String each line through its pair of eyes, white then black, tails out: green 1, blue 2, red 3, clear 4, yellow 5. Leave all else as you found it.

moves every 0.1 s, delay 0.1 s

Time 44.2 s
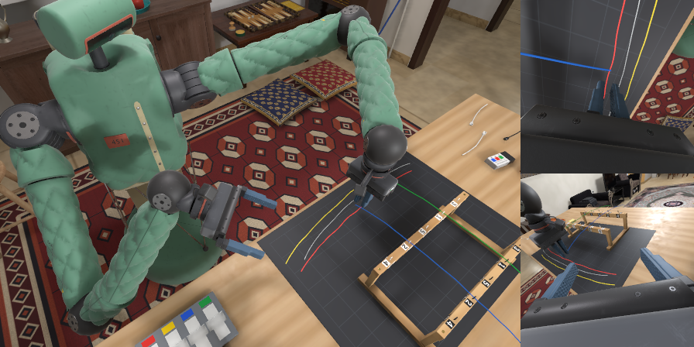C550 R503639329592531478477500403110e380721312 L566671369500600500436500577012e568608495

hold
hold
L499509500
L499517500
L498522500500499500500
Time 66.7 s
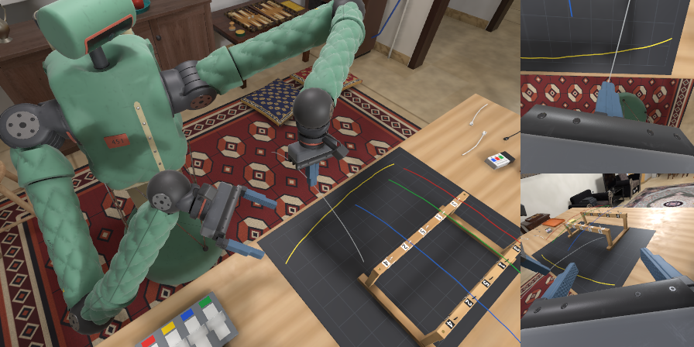C550 R503639329593531478477500403110e380721312 L532657373510598481411500454000e563601504

L500503493492489495500
L500503493493489495500
L500502495494492497500
L499501497497496498500
hold
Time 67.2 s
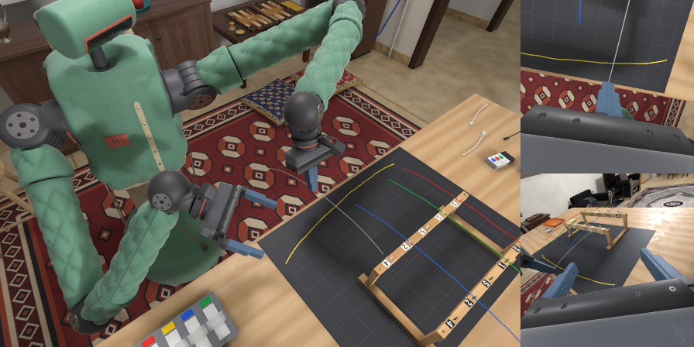C550 R503639329593531478477500403110e380721313 L532658370520594473419500441000e563600503

L498500500
hold
hold
L500500500
L500501499500499500500
L501502498
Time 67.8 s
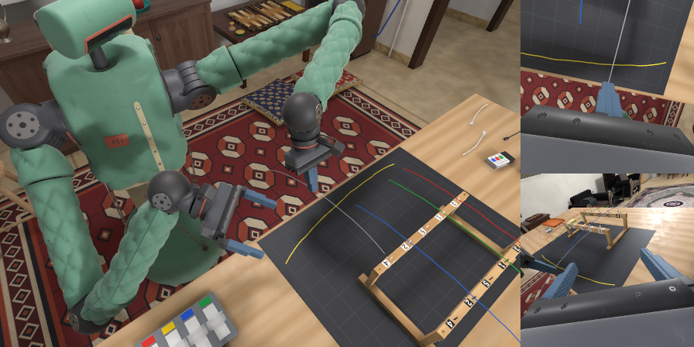C550 R503639329593531478477500403110e380721312 L532658369520594473420500440000e563600503

L502502497
L502501497
L502501497
L502502496
L503502495
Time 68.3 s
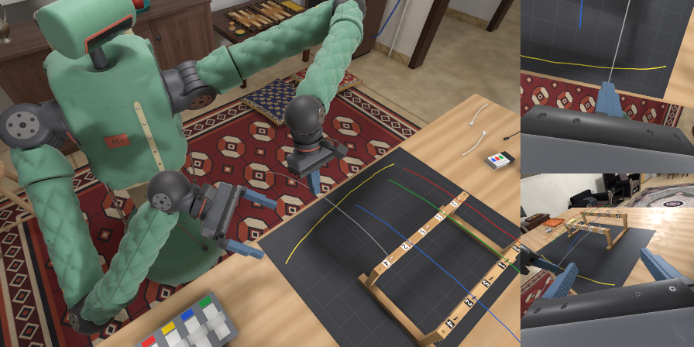C550 R503639329592531478477500403110e380721312 L534659368520594473420500440000e563599501

L505502492
L507503489e502496488
L510504484e502495483
L514503479
L517502475
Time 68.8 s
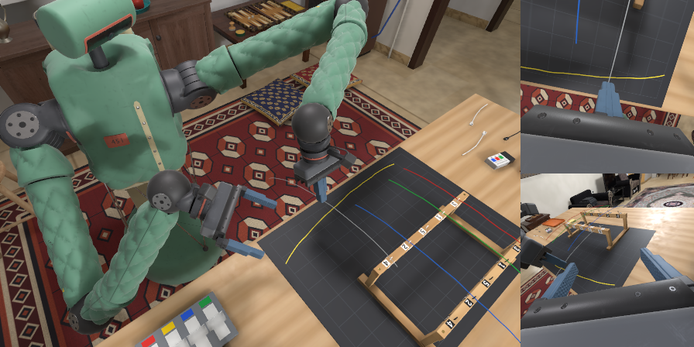C550 R503639329592531478477500403110e380721313 L539660360520594473420500440000e564596495

L519501472
L520500471
L519500472
L518498474e500493474
L516497477
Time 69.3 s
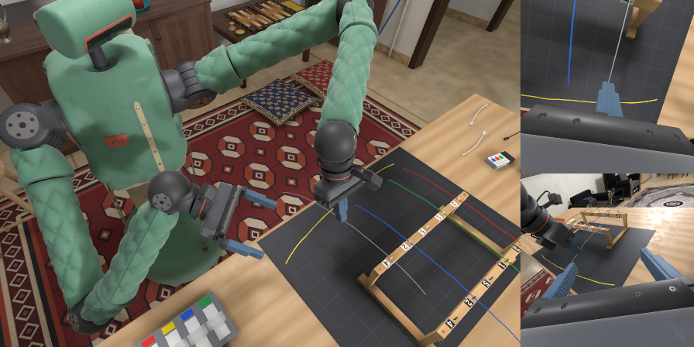C550 R503639329593531478477500403110e380721313 L550660346520594474420500440000e563589483

L512497483
L507498488
L503499495
hold
hold
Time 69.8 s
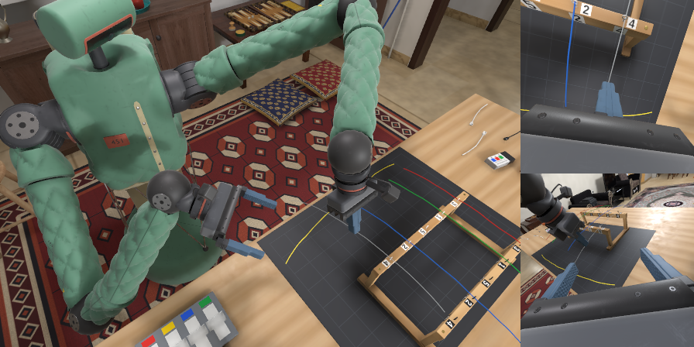C550 R503639329593531478477500403110e380721313 L554659341520594473420500440000e562588479

hold
L498500500
hold
hold
L500499499
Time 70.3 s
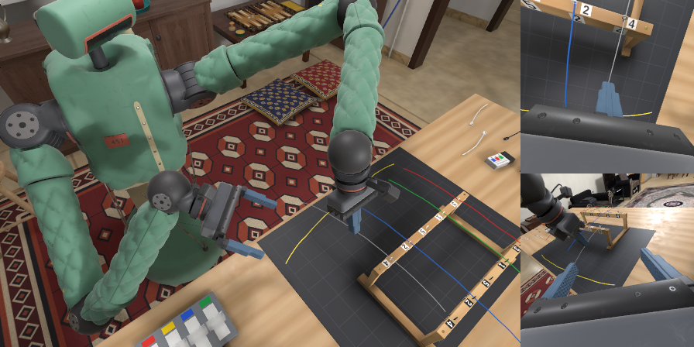C550 R503639329593531478477500403110e380721313 L554659340520594473420500440000e562588478

L501499498
L502499496
L502499495
L502499495
L502499495
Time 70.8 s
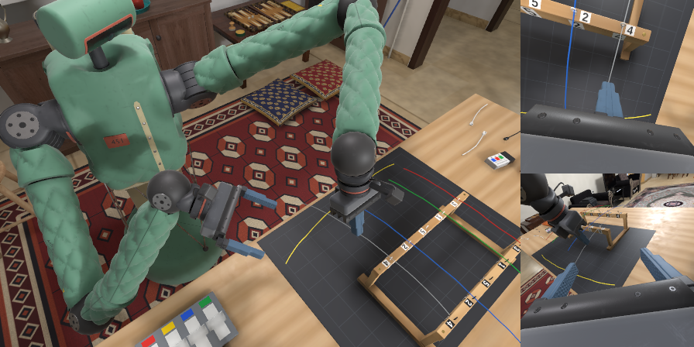C550 R503639329593531478477500403110e380721313 L555659338520594473420500440000e562587477

L503499495
L504498494
L506497491501500501500
L509495486503500502500
L514494479506500504500e497496466
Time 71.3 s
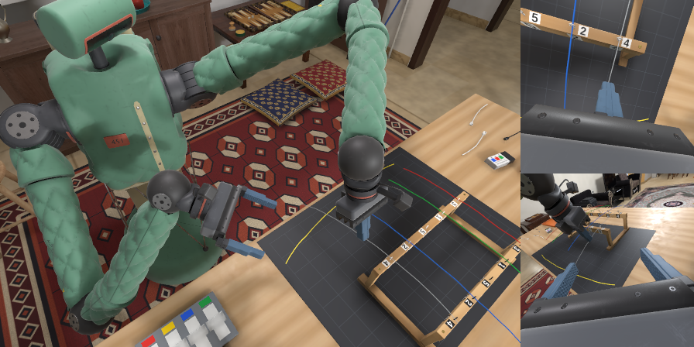C550 R503639329592531478477500403110e380721313 L559658334519595475420500440000e561585472

L517493475507500505500e496496460
L515493477506500504500e496497463
L511494483504500503500
L505497492
hold
